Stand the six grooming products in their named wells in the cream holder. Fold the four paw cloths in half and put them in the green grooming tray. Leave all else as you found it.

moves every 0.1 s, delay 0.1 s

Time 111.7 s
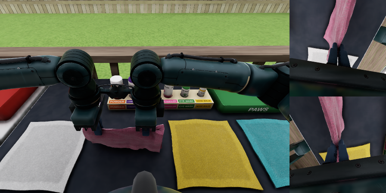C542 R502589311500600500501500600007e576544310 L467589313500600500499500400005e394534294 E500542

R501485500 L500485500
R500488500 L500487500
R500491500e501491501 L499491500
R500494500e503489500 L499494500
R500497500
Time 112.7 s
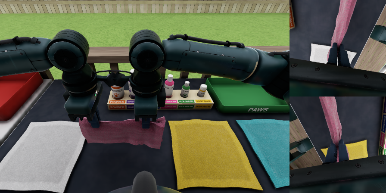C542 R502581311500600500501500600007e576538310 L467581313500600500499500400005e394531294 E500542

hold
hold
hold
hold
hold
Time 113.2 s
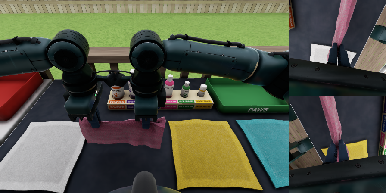C542 R502581311500600500501500600007e576538310 L467581313500600500499500400005e394531294 E500542

hold
B500498499
B501495497
B502490494
B503485491
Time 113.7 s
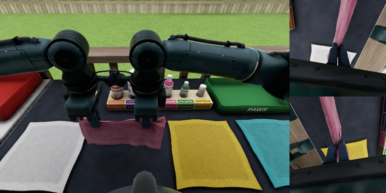C542 R502581311500600500501500600007e576538310 L467581313500600500499500400005e394531294 E500542

B504480489
B505476486
B506473484
B506471483
B506468482
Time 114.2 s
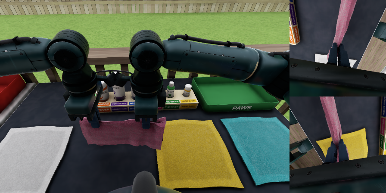C542 R502581311500600500501500600007e576538310 L467581313500600500499500400005e394531294 E500542

R500500500 B507465480
B508464479
B508463478
B507463478
B507463478
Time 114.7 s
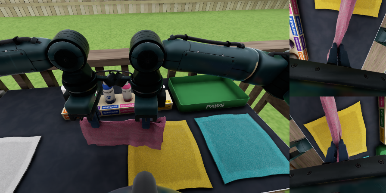C542 R502581311500600500501500600007e576538310 L467581313500600500499500400005e394531294 E500542

B507464479
B507466480
R500500500500500500497 B507468481
B506470483
B505473485
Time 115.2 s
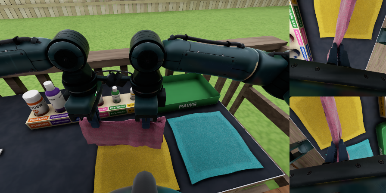C542 R502581311500600500500500600006e576538310 L467581313500600500499500400005e394531294 E500542

R500500500500501500500 B505477487
B504481489
B503486491
B502490494
B501495497
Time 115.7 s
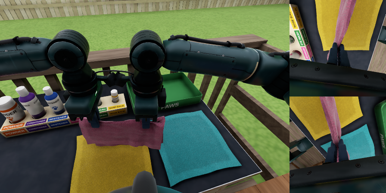C542 R502581311500600500501500600006e576538310 L467581313500600500499500400005e394531294 E500542

hold
hold
R500500500500500500500
hold
R500500500
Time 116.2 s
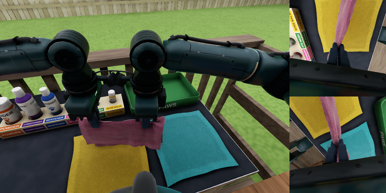C542 R502581311500600500500500600006e576538310 L467581313500600500499500400005e394531294 E500542

hold
hold
hold
hold
hold
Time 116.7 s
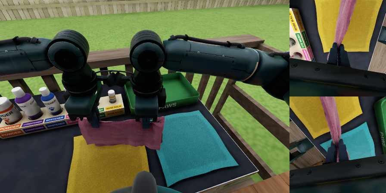C542 R502581311500600500500500600006e576538310 L467581313500600500499500400005e394531294 E500542

hold
hold
hold
hold
hold
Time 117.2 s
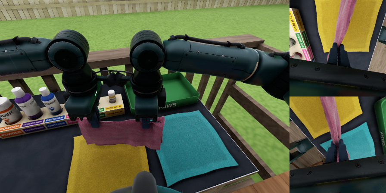C542 R502581311500600500500500600006e576538310 L467581313500600500499500400005e394531294 E500542

hold
hold
hold
hold
hold
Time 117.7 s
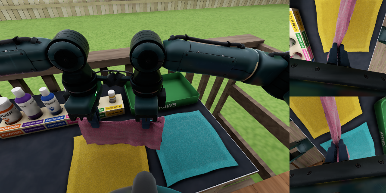C542 R502581311500600500500500600006e576538310 L467581313500600500499500400005e394531294 E500542

hold
hold
hold
hold
hold
